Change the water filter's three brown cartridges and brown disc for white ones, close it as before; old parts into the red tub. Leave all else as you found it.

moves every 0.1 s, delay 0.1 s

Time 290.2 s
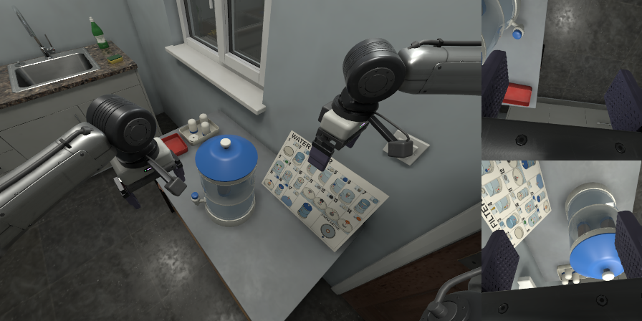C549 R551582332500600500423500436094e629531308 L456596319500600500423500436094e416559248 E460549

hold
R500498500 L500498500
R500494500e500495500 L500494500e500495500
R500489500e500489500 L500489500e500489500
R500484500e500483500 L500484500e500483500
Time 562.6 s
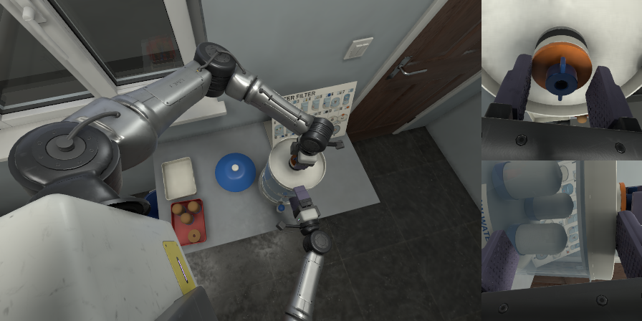C569 R551692292477517596496402517094e524657180 L552674318501600500499500400054e482603351 E560569

L500500499500439500500
L499501499499439500500
L500500500500440500500
L500500500500440500500
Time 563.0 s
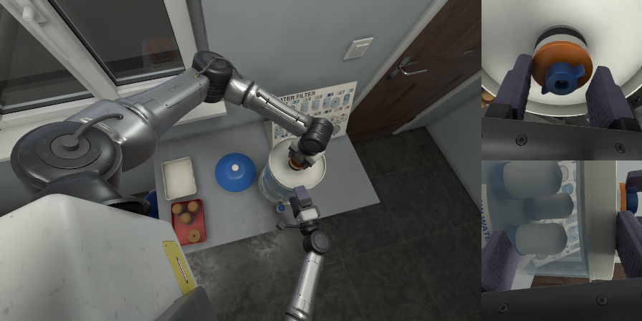C569 R551692292477517596496402517094e524657180 L552674318500600500578500437054e480608350 E560569

L500501499500439500500
L499501499500439500500e497509496
L499500499500440500500
L500500500500440500500
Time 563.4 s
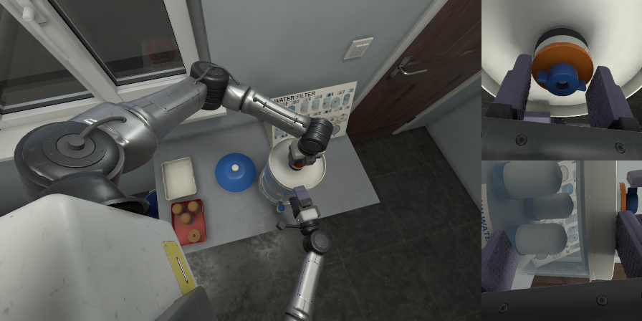C569 R551692292477517596496402517094e524657180 L552674318500600500598500522054e478613348 E560569

L500501499500440500500
L500501500500439500500
L499500500500439500500
L499500500500440500500
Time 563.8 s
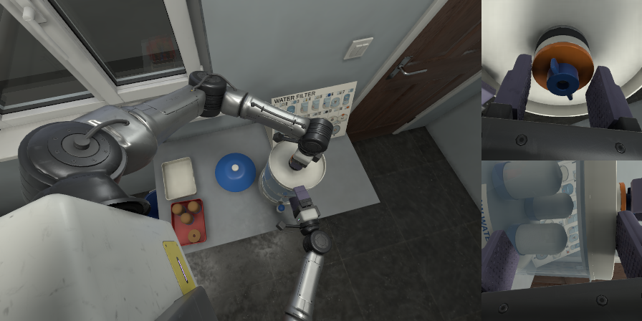C569 R551692292477517596496402517094e524657180 L552674318500600500544500590054e476619345 E560569

L500500499500440500500
L500501499500439500500
L499501500500439500500e496514490
L499501500500440500500
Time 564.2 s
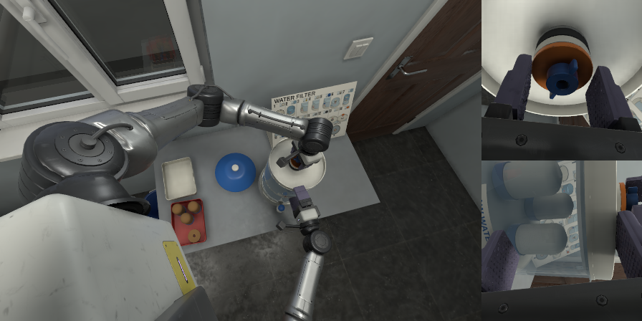C569 R551692292477517596496402517094e524657180 L552674318500600500457500590054e474626340 E560569

L500500500500440500500
L500500499500440500500
L500500499500440500500
L499501499500440500500e498516482
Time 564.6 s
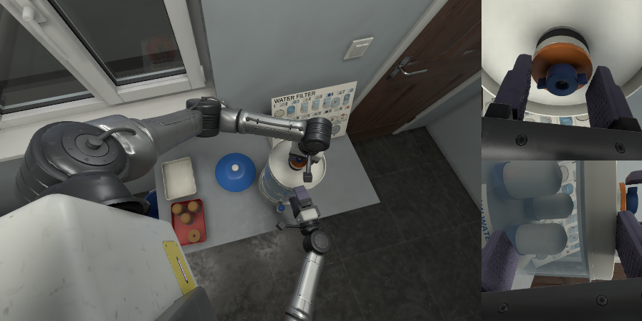C569 R551692292477517596496402517094e524657180 L552674318500600500403500522054e472632334 E560569

L499501499500440500500
L500500500501440500500
L500500499500440500500
L500501500500443500462e501515478
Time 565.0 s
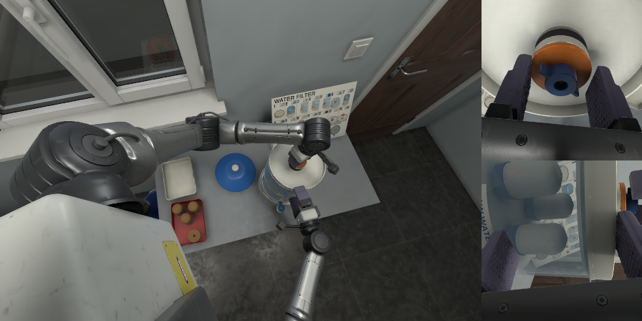C569 R551692292477517596496402517094e524657180 L552674318500600500422500438054e472640325 E560569

L499501500500464500500
L500500500501487500500
hold
hold
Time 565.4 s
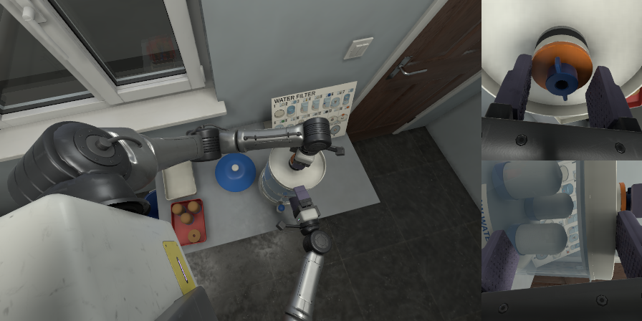C569 R551692292477517596496402517094e524657180 L552674318500600500466500406050e472644319 E560569

hold
hold
hold
L499500499500504500500
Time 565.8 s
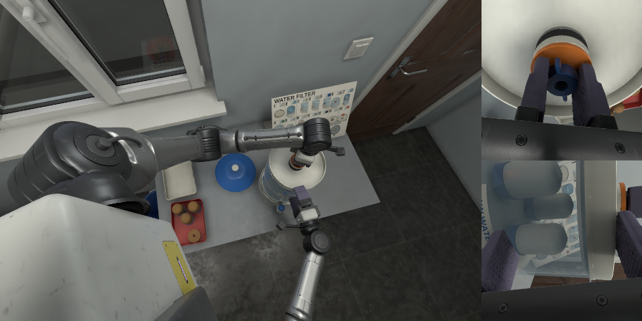C569 R551692292477517596496402517094e524657180 L553674318500600500466500406025e472644319 E560569

L499500499500525500500
L499500499500548500500
L499500499500559500500
L499500499500560500500e500481525
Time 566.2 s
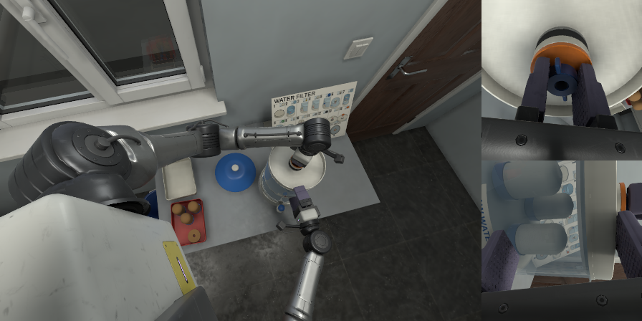C569 R551692292477517596496402517094e524657180 L552674318500600500434500424025e472641324 E560569

L499500499500560500500
L499500499500560500500
L500500499500561501500
L500500499500561501500
